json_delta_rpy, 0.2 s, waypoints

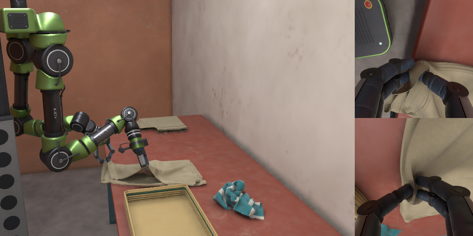R 419 -282 884, 28 -4 -96, 41 91 8, 2, tips 0 -9 143, 12 11 145, -12 9 145. L 345 -23 844, 15 -11 -98, 97 -19 17, 0, tips 0 5 142, 12 -8 145, -12 -8 145. Base. Camera -295 -1588 1539, 54 80 -28, 83 -56 0

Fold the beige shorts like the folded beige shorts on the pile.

{"right": {"position": {"x": 0.5, "y": -1.6, "z": -19.8}, "rotation": {"roll": 0.5, "pitch": 2.9, "yaw": -0.5}, "grip": 0.00, "thumb": {"thumb_x": 0.0, "thumb_y": 15.7, "thumb_z": -7.9}, "index": {"index_x": 0.0, "index_y": -13.6, "index_z": -6.0}, "middle": {"middle_x": 0.0, "middle_y": -13.0, "middle_z": -5.9}}, "left": {"position": {"x": 0.0, "y": -0.1, "z": 0.1}, "thumb": {"thumb_x": 0.0, "thumb_y": -14.1, "thumb_z": -7.5}, "index": {"index_x": 0.0, "index_y": 12.7, "index_z": -6.0}, "middle": {"middle_x": 0.0, "middle_y": 13.6, "middle_z": -6.2}}, "base": {"forward": 0.0, "left": 0.1, "turn_left": 0.0}}
